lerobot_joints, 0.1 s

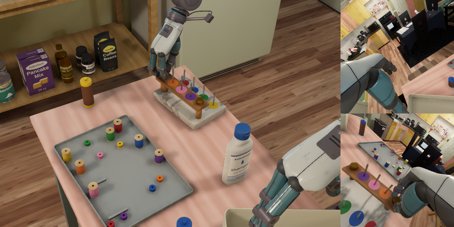R joints 48 103 -60 106 113 -27 -29, 504 -623 990, 1 0 -100, 94 35 1, 11, tips 17 41 152, 35 72 155, 8 73 154. L joints 105 46 -63 112 66 -98 58, 686 158 1331, 0 0 -100, -100 0 0, 119, tips 22 14 152, 30 -130 154, 6 -130 154. Torso joints 532. Base. Camera 1052 411 1886, -35 -64 -68, -88 47 2
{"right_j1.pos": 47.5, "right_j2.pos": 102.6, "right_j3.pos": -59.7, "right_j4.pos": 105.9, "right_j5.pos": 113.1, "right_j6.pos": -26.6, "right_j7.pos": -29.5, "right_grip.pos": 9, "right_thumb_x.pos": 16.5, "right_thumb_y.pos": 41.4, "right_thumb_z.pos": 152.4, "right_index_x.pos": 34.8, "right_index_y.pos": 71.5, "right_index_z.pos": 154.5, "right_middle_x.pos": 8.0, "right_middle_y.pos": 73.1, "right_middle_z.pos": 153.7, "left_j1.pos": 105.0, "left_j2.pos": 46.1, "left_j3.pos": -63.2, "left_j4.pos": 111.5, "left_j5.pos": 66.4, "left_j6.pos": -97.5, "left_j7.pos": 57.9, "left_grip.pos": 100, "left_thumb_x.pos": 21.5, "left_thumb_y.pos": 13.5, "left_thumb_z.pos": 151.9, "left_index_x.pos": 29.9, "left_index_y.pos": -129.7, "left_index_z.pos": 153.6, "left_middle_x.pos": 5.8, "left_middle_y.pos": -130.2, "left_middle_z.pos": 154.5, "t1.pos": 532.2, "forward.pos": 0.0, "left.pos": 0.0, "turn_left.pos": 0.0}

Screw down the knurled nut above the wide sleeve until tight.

{"right_j1.pos": 42.1, "right_j2.pos": 104.1, "right_j3.pos": -56.0, "right_j4.pos": 108.5, "right_j5.pos": 100.5, "right_j6.pos": -22.4, "right_j7.pos": -9.9, "right_grip.pos": 0, "right_thumb_x.pos": 26.4, "right_thumb_y.pos": 61.2, "right_thumb_z.pos": 145.4, "right_index_x.pos": 31.2, "right_index_y.pos": 60.5, "right_index_z.pos": 149.9, "right_middle_x.pos": 7.8, "right_middle_y.pos": 64.1, "right_middle_z.pos": 149.8, "left_j1.pos": 105.0, "left_j2.pos": 46.0, "left_j3.pos": -63.2, "left_j4.pos": 111.5, "left_j5.pos": 66.4, "left_j6.pos": -97.5, "left_j7.pos": 57.9, "left_grip.pos": 100, "left_thumb_x.pos": 21.5, "left_thumb_y.pos": 13.5, "left_thumb_z.pos": 151.9, "left_index_x.pos": 29.9, "left_index_y.pos": -129.7, "left_index_z.pos": 153.6, "left_middle_x.pos": 5.8, "left_middle_y.pos": -130.2, "left_middle_z.pos": 154.5, "t1.pos": 532.2, "forward.pos": -0.1, "left.pos": 0.1, "turn_left.pos": 0.0}
